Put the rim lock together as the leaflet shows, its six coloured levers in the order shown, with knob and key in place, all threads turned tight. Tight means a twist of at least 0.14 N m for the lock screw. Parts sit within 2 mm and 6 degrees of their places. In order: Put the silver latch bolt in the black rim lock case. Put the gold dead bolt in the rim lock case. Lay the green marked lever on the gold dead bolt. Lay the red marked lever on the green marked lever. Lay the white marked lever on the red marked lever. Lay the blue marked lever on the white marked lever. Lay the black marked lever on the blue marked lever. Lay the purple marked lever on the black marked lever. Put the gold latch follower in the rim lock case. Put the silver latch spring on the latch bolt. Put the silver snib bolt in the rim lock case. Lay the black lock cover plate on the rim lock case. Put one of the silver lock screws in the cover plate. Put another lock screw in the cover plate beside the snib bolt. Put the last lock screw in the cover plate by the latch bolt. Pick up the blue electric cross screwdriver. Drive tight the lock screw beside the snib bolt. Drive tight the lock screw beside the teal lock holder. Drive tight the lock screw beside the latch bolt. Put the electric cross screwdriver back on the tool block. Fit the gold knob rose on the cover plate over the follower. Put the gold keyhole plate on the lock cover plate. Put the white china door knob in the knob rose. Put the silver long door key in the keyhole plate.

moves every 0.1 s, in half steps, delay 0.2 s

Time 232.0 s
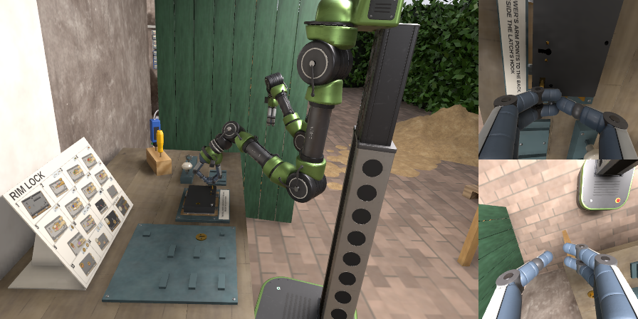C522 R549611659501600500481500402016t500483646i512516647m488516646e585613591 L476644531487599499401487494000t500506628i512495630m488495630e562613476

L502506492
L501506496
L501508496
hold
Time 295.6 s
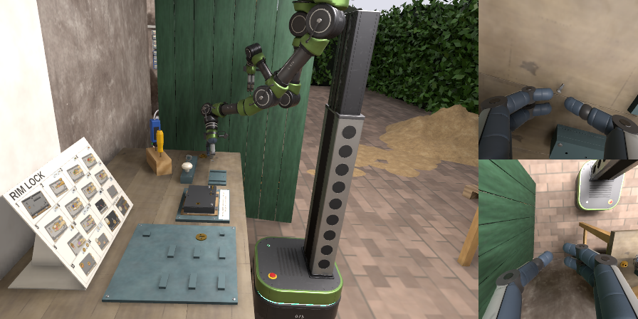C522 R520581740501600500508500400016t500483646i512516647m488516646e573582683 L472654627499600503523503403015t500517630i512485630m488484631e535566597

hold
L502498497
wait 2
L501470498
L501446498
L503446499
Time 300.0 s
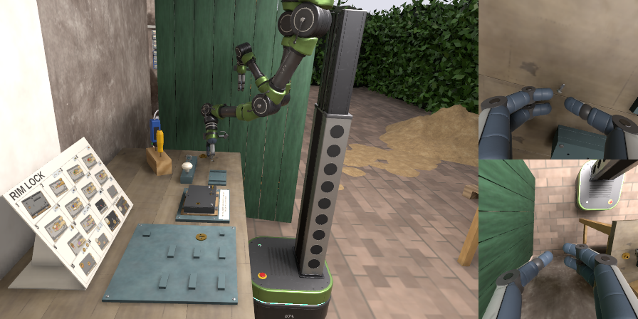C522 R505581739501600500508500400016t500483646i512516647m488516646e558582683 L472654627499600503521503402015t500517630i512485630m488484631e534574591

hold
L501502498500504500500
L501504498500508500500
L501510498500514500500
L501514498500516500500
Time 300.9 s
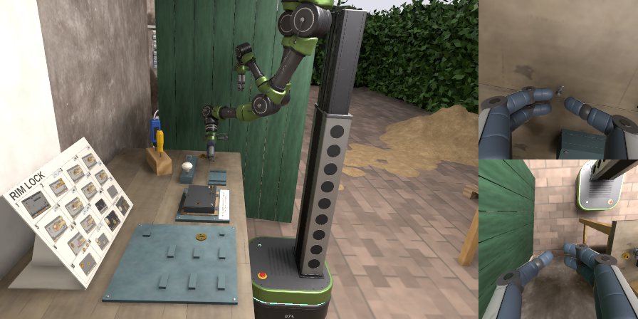C522 R505581739501600500508500400016t500483646i512516647m488516646e558582683 L471657627500600503511503401015t500517630i512485630m488484631e534573592

L501508498
L501506498
hold
hold
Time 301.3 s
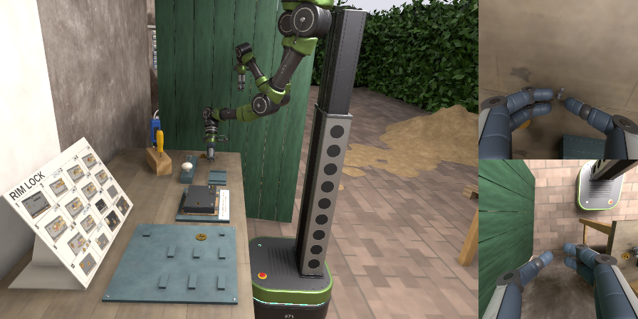C522 R505581739501600500508500400016t500483646i512516647m488516646e558582683 L471659627500600503509503400015t500517629i512485630m488484631e534573592

hold
Lt500497501i500504500m500504500
Lt500496501i500505500m500505500
Li500505500m500505500
Lt500496501i500505500m500505500
Lt500496501i500505500m500505500
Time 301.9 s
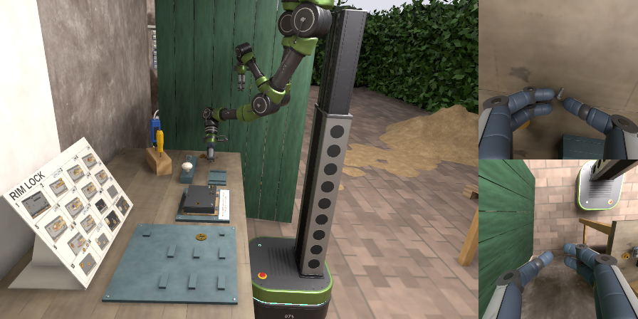C522 R505581739501600500508500400016t500483646i512516647m488516646e558582683 L471659626500600503509503400009t500513629i512488631m488487631e534573592

Lt500496501i500505500m500505500
Lt500500501i500501500m500505500
Lt500500499i500501499m500500499
Lt500499499i500502498m500500499
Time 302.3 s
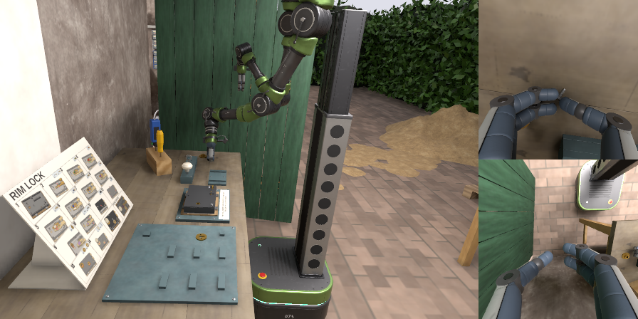C522 R505581739501600500508500400016t500483646i512516647m488516646e558582683 L471659626500600503509503400000t500509629i512492631m488493631e534573592

hold
Lt500498500i500503499m500501500
hold
hold
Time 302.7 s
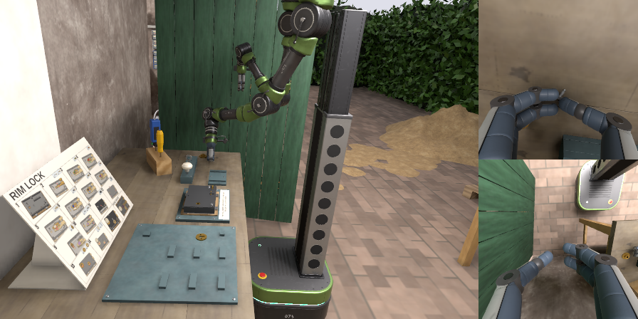C522 R505581739501600500508500400016t500483646i512516647m488516646e558582683 L471659627500600504509504400000t500509628i512492630m488493630e534573592

hold
hold
hold
L502498497
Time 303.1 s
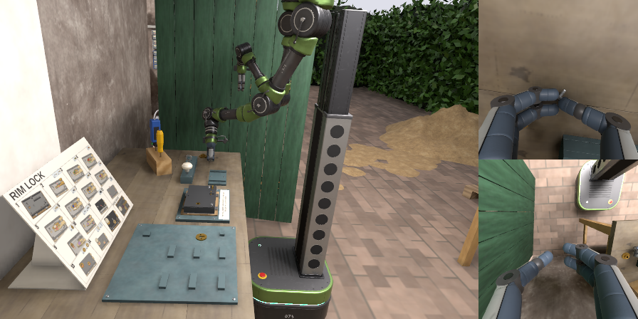C522 R505581739501600500508500400016t500483646i512516647m488516646e558582683 L471659627500600504509504400000t500509628i512492631m488494630e534573592

L502496497
L502492497
L503490499
L503488499
L503490499
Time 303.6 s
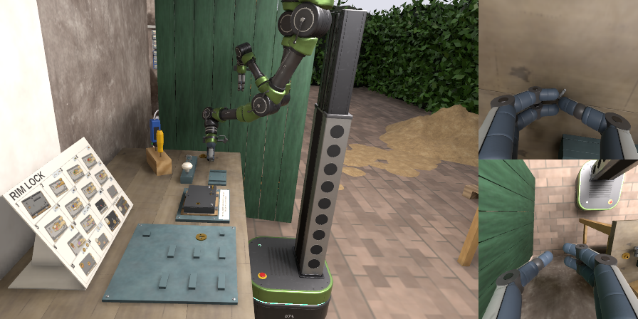C522 R505581739501600500508500400016t500483646i512516647m488516646e558582683 L471658626500600504509504400000t500509629i512492631m488494630e534574592

L501492498
L501494498
hold
hold
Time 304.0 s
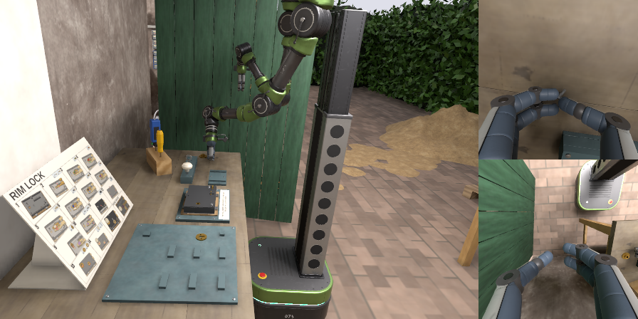C522 R505581739501600500508500400016t500483646i512516647m488516646e558582683 L471657627500600504509504400000t500509629i512492631m488494630e534574591

hold
hold
hold
L501494498
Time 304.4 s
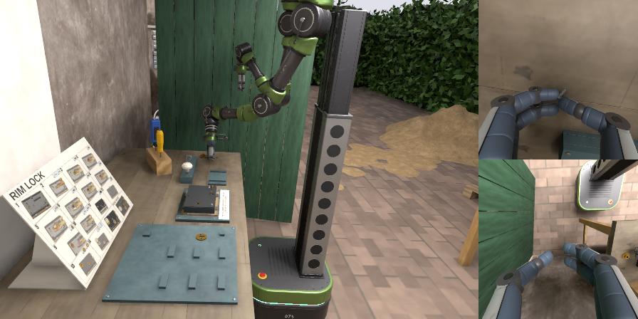C522 R505581739501600500508500400016t500483646i512516647m488516646e558582683 L471657627500600504509504400000t500509629i512492631m488494630e535574591

L501492498
L502486497
L502480497i500504498
L502476497
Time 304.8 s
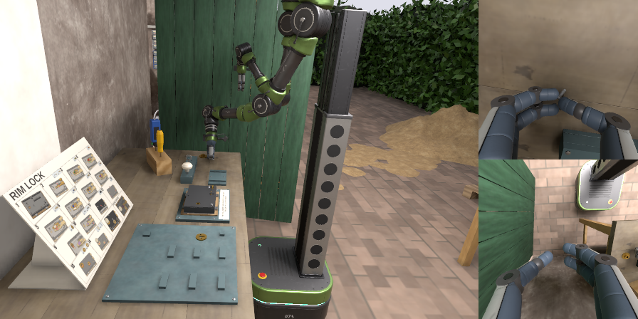C522 R505581739501600500508500400016t500483646i512516647m488516646e558582683 L471656627500600504509504400000t500509629i512492631m488494630e535574591

L501474498
L499476497502500504500
L493476496506502509500
L485480490512504518500
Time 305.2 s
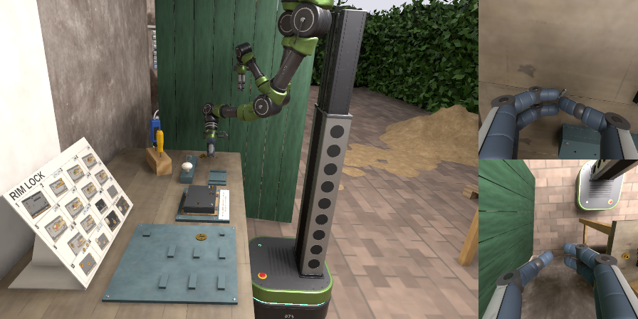C522 R505581739501600500508500400016t500483646i512516647m488516646e558582683 L471652626500600504509504401000t500509629i512492631m488494630e536575590

L478482486517506525500
L473486483523506531500
L470486481524508537500
L468488479525508540500
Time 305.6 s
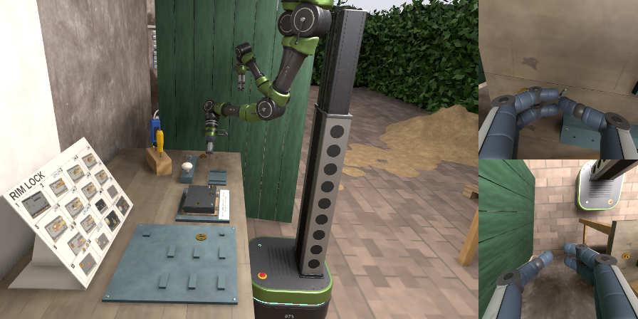C522 R505581739501600500508500400016t500483646i512516647m488516646e558582683 L468649625489599511506512401000t500509629i512492631m488494630e542578584

L468488479525508540500
L467488481525508540500
L467488481523508541500
L467488481523508541500
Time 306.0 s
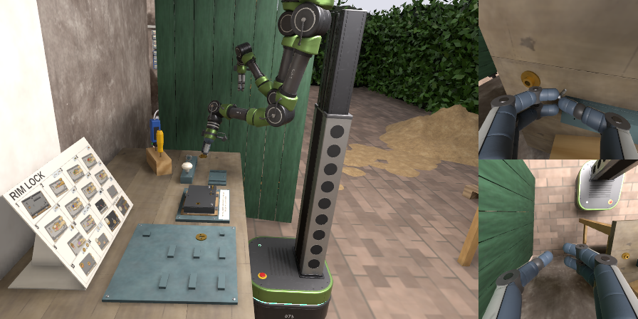C522 R505581739501600500508500400016t500483646i512516647m488516646e558582683 L462647622469591526497527404000t500509629i512492631m488494630e552581576

L468490479522506543500
L467488481524506544500
L467490481522506543500
L467490481522506543500
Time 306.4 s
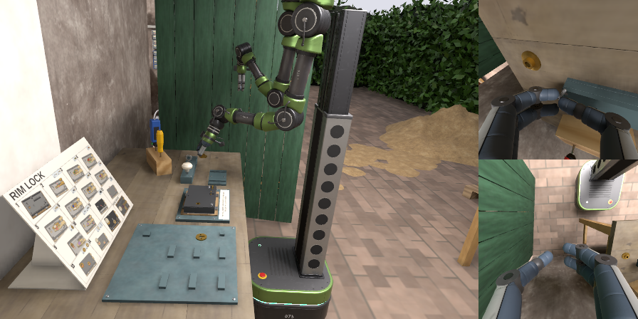C522 R505581739501600500508500400016t500483646i512516647m488516646e558582683 L455645620450577539485537408000t500509629i512492631m488494630e560583570

L469494482520504539500
L474500485517502532500
L480504490513502525500
L490508494509502515500
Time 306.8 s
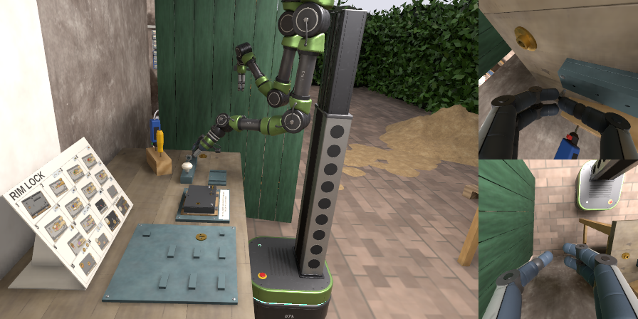C522 R505581739501600500508500400016t500483646i512516647m488516646e558582683 L449643617435557550473543414000t500509629i512492631m488494630e565583567

L498510496
hold
hold
hold
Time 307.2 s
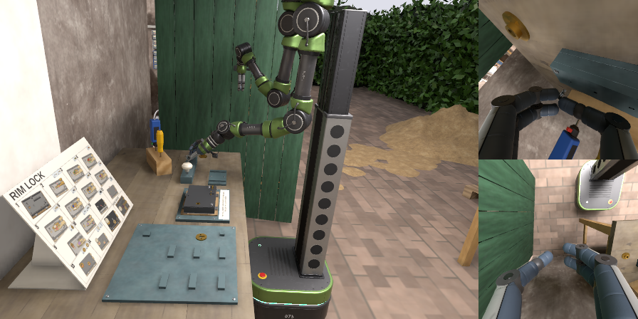C522 R505581739501600500508500400016t500483646i512516647m488516646e558582683 L446644616431549553468545417000t500509629i512492631m488494630e566583567

hold
Lt500499500i500504497
hold
hold
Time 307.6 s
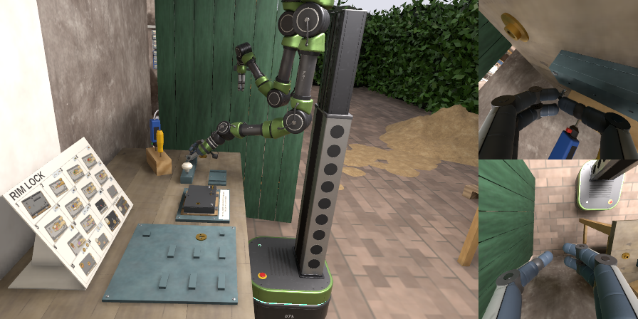C522 R505581739501600500508500400016t500483646i512516647m488516646e558582683 L446645616431549553468545417000t500509629i512492631m488494630e565583567

hold
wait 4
L501502498
L501504498
L503506499
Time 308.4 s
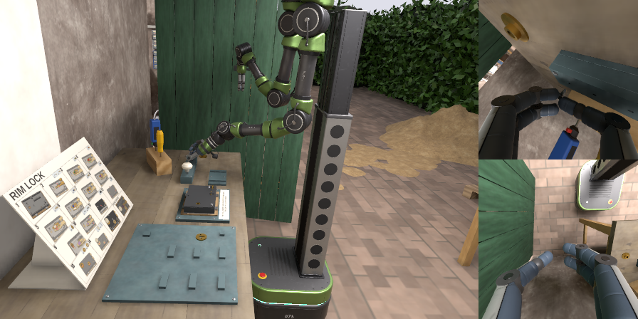C522 R505581739501600500508500400016t500483646i512516647m488516646e558582683 L446645616431549553468545417000t500509629i512492631m488494630e565583567

L502506501
L502506501
hold
L503504499
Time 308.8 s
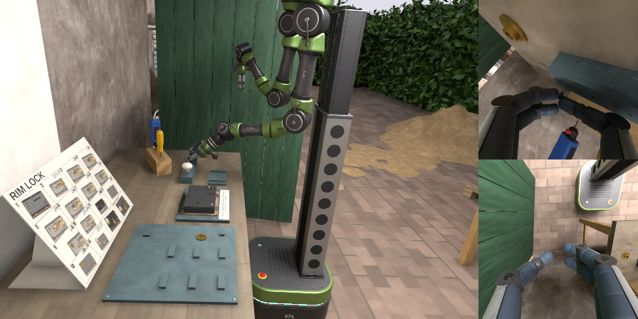C522 R505581739501600500508500400016t500483646i512516647m488516646e558582683 L446646616431549553468545417000t500509629i512492631m488494630e565583567

hold
L501500498
hold
hold
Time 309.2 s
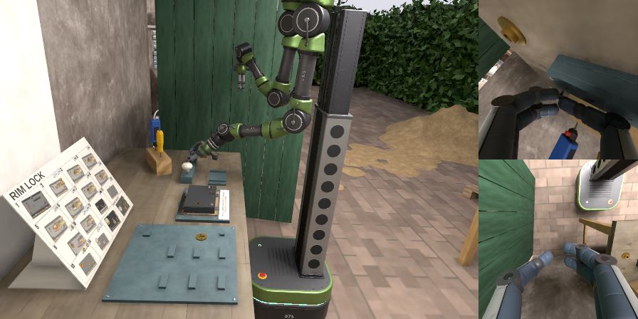C522 R505581739501600500508500400016t500483646i512516647m488516646e558582683 L446647616431549553468545417000t500509629i512492631m488494630e565583567

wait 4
L503500499
hold
L503502499
L504502498
L504502498
L504504498
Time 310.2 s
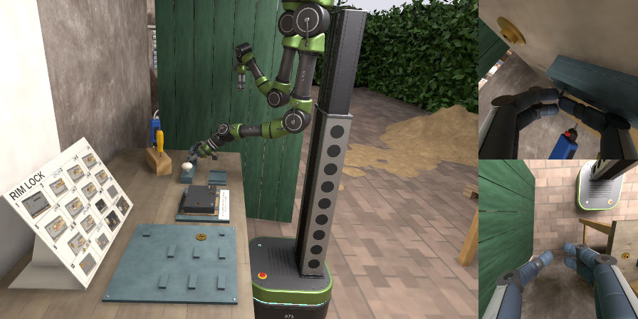C522 R505581739501600500508500400016t500483646i512516647m488516646e558582683 L446647616431549553468545417000t500509629i512492631m488494630e565583567

hold
hold
L501500498
hold
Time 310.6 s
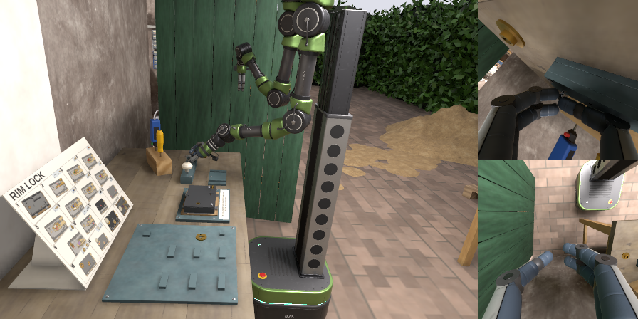C522 R505581739501600500508500400016t500483646i512516647m488516646e558582683 L447648616431549553468545417000t500509629i512492631m488494630e565583567

hold
L503500499
hold
hold
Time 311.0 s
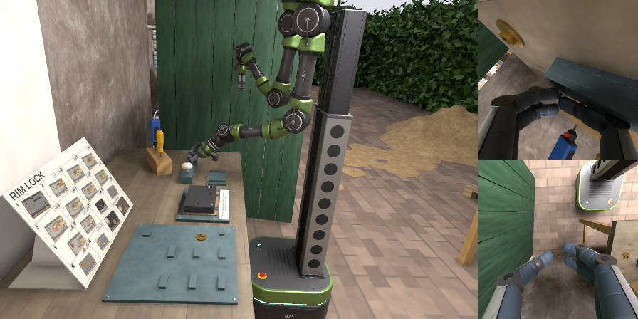C522 R505581739501600500508500400016t500483646i512516647m488516646e558582683 L447648616431549553468545417000t500509629i512492631m488494630e565583567

hold
hold
L502500497
L505500496
hold
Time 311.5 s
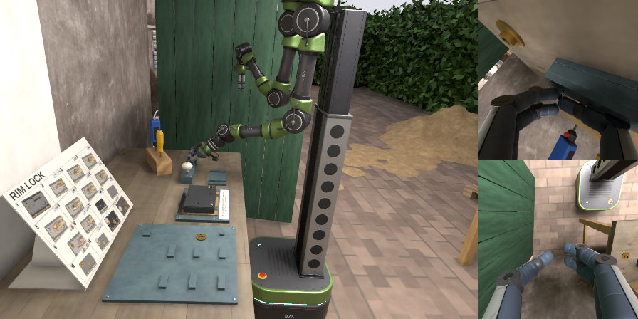C522 R505581739501600500508500400016t500483646i512516647m488516646e558582683 L447648616431549553468545417000t500509629i512492631m488494630e565583567

hold
hold
hold
L501498498
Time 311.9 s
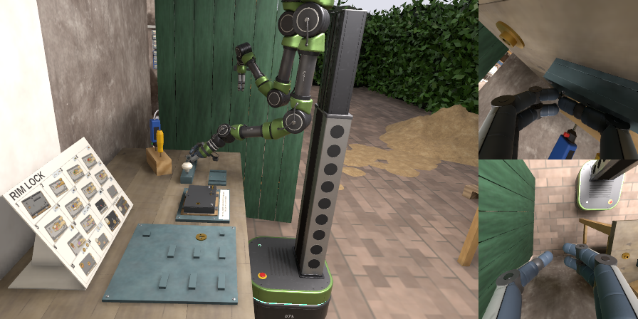C522 R505581739501600500508500400016t500483646i512516647m488516646e558582683 L447648616431549553468545417000t500509629i512492631m488494630e565583567

hold
hold
Li500503498
Li500501499
Lt500501500i500499500m500499500
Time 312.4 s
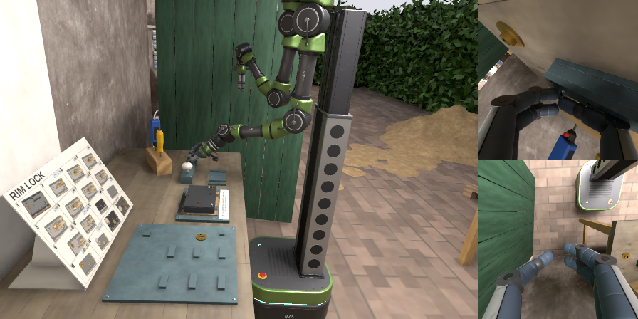C522 R505581739501600500508500400016t500483646i512516647m488516646e558582683 L447648616431549553468545417000t500509629i512492631m488494630e565583567

Lt500503500i500498500m500497500
Lt500504500i500497500m500496500
Lt500505500i500495500m500495500
Lt500507500i500494499m500493500
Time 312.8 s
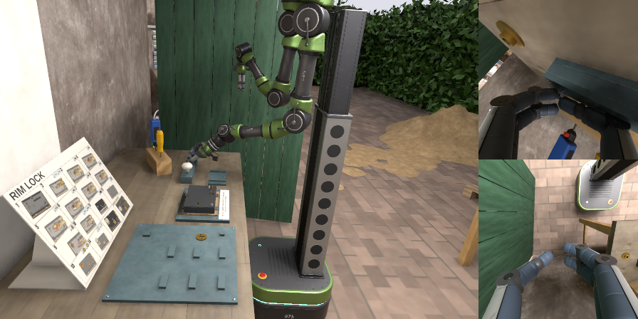C522 R505581739501600500508500400016t500483646i512516647m488516646e558582683 L447648616431549553468545417001t500510629i512491631m488493630e565583567

Lt500507500
Lt500506501m500496501
Li500499500
hold
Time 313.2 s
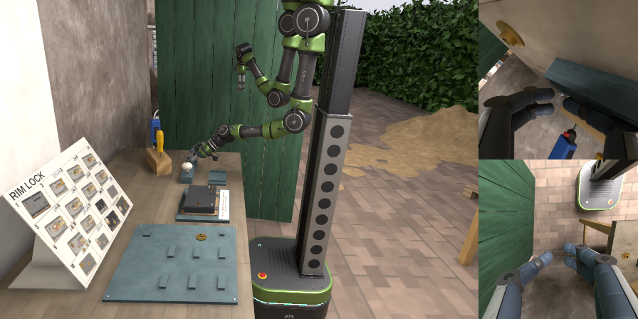C522 R505581739501600500508500400016t500483646i512516647m488516646e558582683 L447648616431549553468545417014t500517629i512485630m488486630e565583567

hold
L501492498
L501480498499500502500t500503500i500498500m500498500
L501468498493502500500
L504464498485504497500t500499500
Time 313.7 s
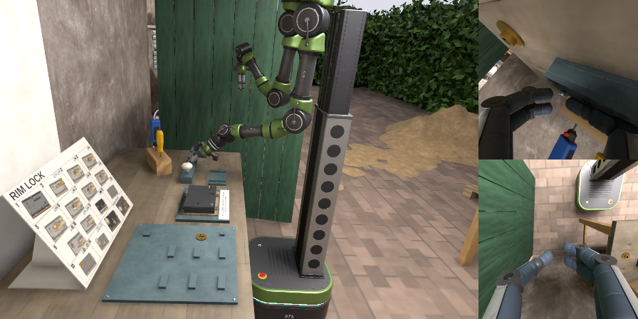C522 R505581739501600500508500400016t500483646i512516647m488516646e558582683 L447647616431549553468545417017t500519630i512485630m488485631e565583567

L504472498474508495500
L504482498468512494500t500497500
L502492497462516492500
L502496497460516491500
